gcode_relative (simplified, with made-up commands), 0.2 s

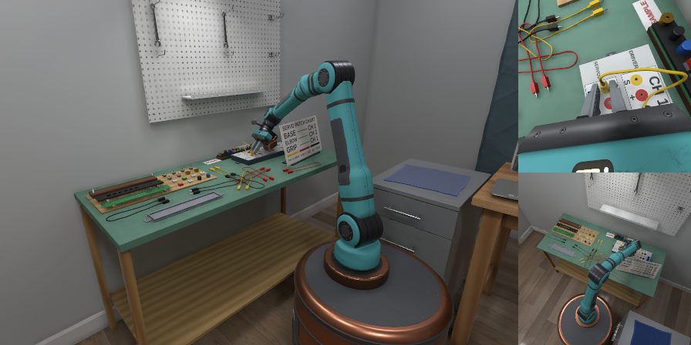R 744 -67 805, 6 65 -76, 100 -9 0, 19. Base. Camera -418 1000 1252, 68 -65 -34, -70 -72 -2

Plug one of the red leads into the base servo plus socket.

G91 G1 X-4.9 Y-5.0 Z27.9 A-1.2 B-2.6 C-0.1 S18.7
